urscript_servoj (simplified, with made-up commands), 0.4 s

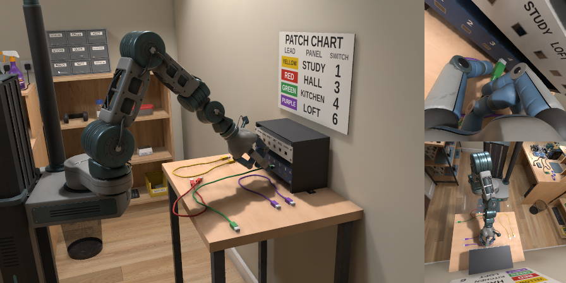R joints 61 -87 21 122 18 -1 107, 618 -20 909, 67 0 -74, 5 -100 5, 17, tips 0 -18 157, -14 0 130, 0 18 157, 23 0 97. Torso joints 562. Base. Camera 233 -1149 1372, 18 94 -30, 98 -20 -4
servoj([1.0649, -1.5263, 0.3623, 2.1231, 0.3056, -0.0190, 1.8659])
rq_move(228)
set_thumb([0.000, -0.018, 0.157])
set_index([-0.014, 0.000, 0.130])
set_middle([0.000, 0.018, 0.157])
set_ring([0.023, 0.000, 0.097])
set_torso([0.562])
set_base([0.000, 0.000, 0.0000])

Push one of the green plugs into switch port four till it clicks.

servoj([1.1254, -1.5049, 0.3468, 2.1587, 0.1766, -0.0703, 1.7804])
set_index([-0.018, 0.000, 0.127])
set_middle([0.000, 0.019, 0.157])
set_ring([0.024, 0.000, 0.098])
